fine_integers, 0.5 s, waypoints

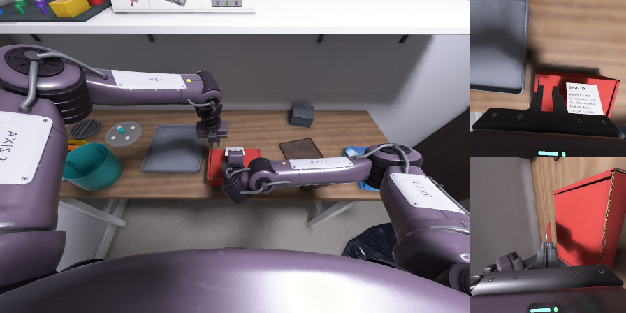R 492 -2 174, 87 2 -50, -50 -1 -87, 0. L 571 84 150, 14 1 -99, 2 -100 0, 18. Base. Head 0 54. Camera 129 0 678, 58 0 -82, 0 -100 0
49195,-164,17398,-15925,15643,-9039,0,57143,8405,15039,-31294,-305,-2203,1751,0,0,0,16,9494

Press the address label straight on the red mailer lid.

47740,-239,13391,-15920,15642,-9024,0,57227,1843,12929,-31312,-304,-2150,1751,-3,1,1,-1,9495
